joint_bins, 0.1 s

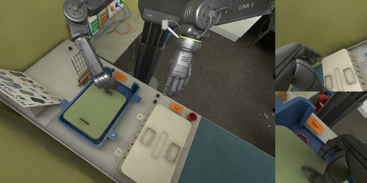R joints 82 34 -115 79 109 -71 -123, 479 -190 166, 24 -8 -97, -92 30 -25, 40, tips 12 15 104, 20 68 105, 5 68 106, -9 36 47, -18 35 43. L joints 129 26 -114 96 89 -67 71, 566 63 533, 0 0 -100, -100 0 0, 81, tips 13 10 103, 18 -89 104, 3 -90 105, -11 -90 102, -24 -88 86. Torso joints 901. Base. Camera 826 -33 903, -46 1 -89, -21 97 12

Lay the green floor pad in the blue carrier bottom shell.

127 128 128 127 128 129 128 80 128 128 128 128 128 128 128 128 128 128 128 128 128 128 128 128 128 128 128 128 128 128 255 128 128 128 128 128 128 128 128 128 128 128 128 128 128 128 128 128 128 128
